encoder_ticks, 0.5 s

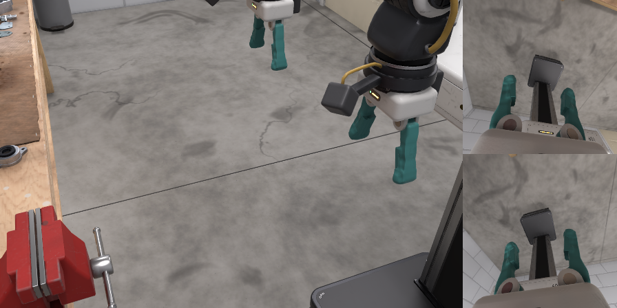R joints -11 9 -1 116 0 55 10, 409 -117 1065, 0 0 -100, 0 -100 0, 72. L joints 0 6 0 119 0 55 0, 400 176 1071, 0 0 -100, 0 -100 0, 72. Torso joints 700. Camera 704 518 1396, -27 -75 -61, -94 35 -1
1923,2152,2036,3368,2050,2672,2160,72,2043,2112,2048,3404,2048,2674,2053,72,700

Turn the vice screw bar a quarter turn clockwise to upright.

1922,2150,2035,3366,2051,2676,2160,72,2044,2110,2049,3402,2048,2677,2053,72,685
